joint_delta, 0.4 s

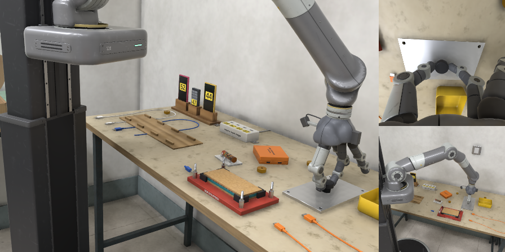R joints -14 70 7 70 -20 46 -53, 693 206 41, 1 2 -100, 45 89 2, 30, tips 0 -28 177, 30 125 157, 0 25 179, -30 124 157. Torso joints 888. Base. Camera 779 -798 458, -43 86 -30, 89 46 5

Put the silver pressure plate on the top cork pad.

R500498500501500501500483t500524489i500486512m500462481r500487511 B500500500
